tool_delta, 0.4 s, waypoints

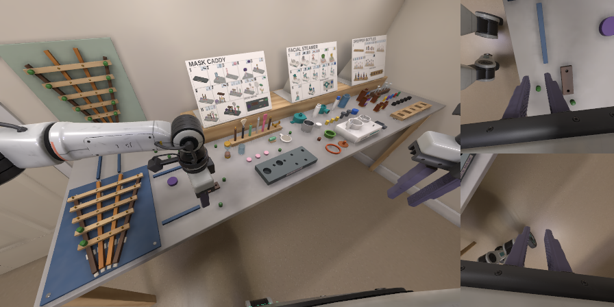R 430 345 195, 0 100 1, 86 0 -51, 30. L -87 451 248, 0 100 -1, -46 1 89, 30. Base. Head -7 45. Camera 543, 0 71 71, 100 0 0

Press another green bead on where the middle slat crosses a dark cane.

R500500500500500500500 L446491537500499500500 B500500500
